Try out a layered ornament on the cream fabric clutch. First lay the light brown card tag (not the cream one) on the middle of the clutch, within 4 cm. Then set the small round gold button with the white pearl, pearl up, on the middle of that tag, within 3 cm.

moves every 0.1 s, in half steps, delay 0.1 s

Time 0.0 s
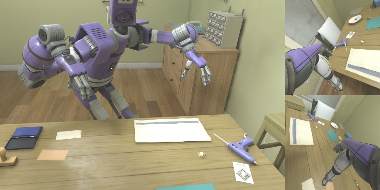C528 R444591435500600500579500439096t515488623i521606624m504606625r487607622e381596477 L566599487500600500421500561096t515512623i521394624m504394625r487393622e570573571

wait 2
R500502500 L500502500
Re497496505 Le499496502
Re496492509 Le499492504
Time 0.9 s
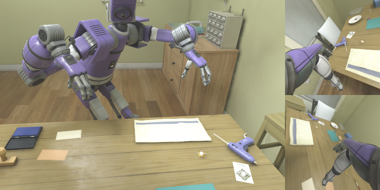C528 R444591435500600500579500439096t515488623i521606624m504606625r487607622e380593480 L566599487500600500421500561096t515512623i521394624m504394625r487393622e570570572

Re493484519 Le496482507
Re493482519 Le496480507
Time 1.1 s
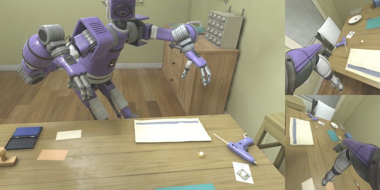C528 R444591435500600500579500439096t515488623i521606624m504606625r487607622e379591481 L566599487500600500421500561096t515512623i521394624m504394625r487393622e569568573

R500502500e493482519 Le496482507
Re493482519 Le494482507
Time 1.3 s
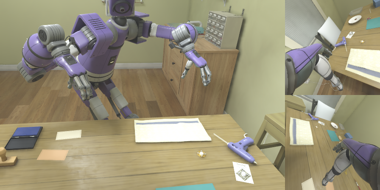C528 R444591435500600500579500439096t515488623i521606624m504606625r487607622e378589483 L566599487500600500421500561096t515512623i521394624m504394625r487393622e569566573

Re493478519 Le494480507
Re493478519 Le494480507
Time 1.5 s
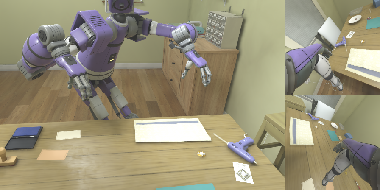C528 R444591435500600500579500439096t515488623i521606624m504606625r487607622e378587485 L566599487500600500421500561096t515512623i521394624m504394625r487393622e568563574

Re495478519 Le494478507
Re495478519 Le492476506
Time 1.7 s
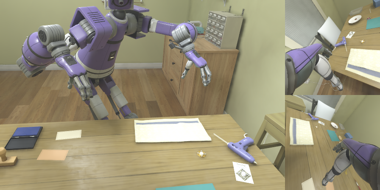C528 R444591435500600500579500439096t515488623i521606624m504606625r487607622e377585487 L566599487500600500421500561096t515512623i521394624m504394625r487393622e567561575

Re495476519 Le492476506
Re495476517 Le490476506
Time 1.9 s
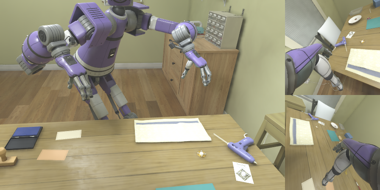C528 R444591435500600500579500439096t515488623i521606624m504606625r487607622e377582489 L566599487500600500421500561096t515512623i521394624m504394625r487393622e567559575

Re495474517 Le490474506
R500500500e497474518 Le488474505
